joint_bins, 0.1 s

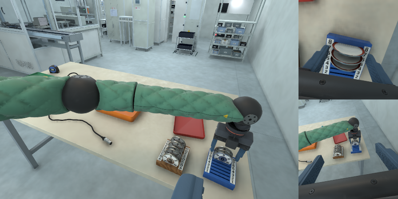R joints 44 48 -7 141 -117 87 23, 626 -252 1266, 78 45 -42, 53 -84 7, 110. L joints 78 2 -80 43 -108 86 -112, 1024 -69 856, 3 2 -100, 47 -88 0, 79. Torso joints 659. Camera 565 -214 1333, 47 70 -54, 84 -55 2

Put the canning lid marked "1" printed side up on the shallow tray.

128 128 128 128 128 128 128 255 131 131 129 135 130 132 131 182 128
